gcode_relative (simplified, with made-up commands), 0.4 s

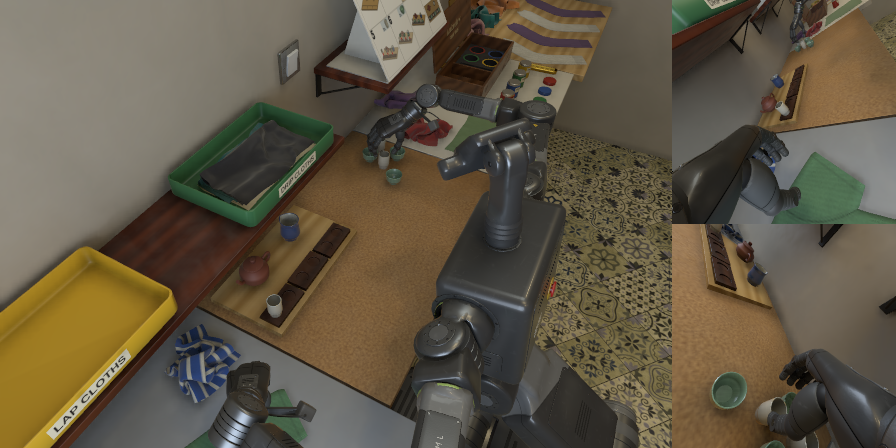R 503 -475 79, 15 0 -99, 72 69 11, 47, tips 14 16 124, 21 78 125, 4 78 125, -13 79 121, -28 81 109. L 348 392 125, 6 -8 -99, -56 82 -10, 46, tips 15 -16 124, 21 -77 125, 4 -78 125, -13 -78 122, -28 -80 109. Base. Camera 13 690 1047, 35 -60 -72, -87 -49 0

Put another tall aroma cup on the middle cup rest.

T1 G91 G1 X2.1 Y-13.0 Z-0.9 A0.3 B-0.2 C0.8 S47.3
T2 G91 G1 X0.0 Y0.0 Z0.0 A0.0 B0.0 C0.0 S46.3
